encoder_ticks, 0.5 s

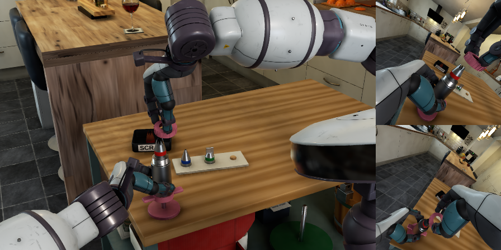R joints 151 23 -86 105 -100 92 -98, 697 90 241, -1 0 -100, 100 1 -1, 32, tips 21 31 153, 30 83 154, 6 84 154. L joints 113 70 -79 133 38 -35 124, 695 108 85, 22 -86 -47, -97 -25 0, 39, tips 21 -26 153, 30 -85 155, 6 -86 154. Torso joints 274. Camera -120 368 647, 83 -34 -44, -39 -92 -3
3771,2307,1072,3245,905,3098,928,32,21,31,153,30,83,154,6,84,154,3331,2846,1145,3556,2483,1646,3464,39,21,-26,153,30,-85,155,6,-86,154,274

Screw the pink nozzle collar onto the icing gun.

3765,2298,1068,3246,896,3094,939,17,23,43,151,30,78,153,6,81,153,3331,2847,1145,3556,2483,1647,3465,24,22,-58,144,29,-64,149,7,-75,151,274
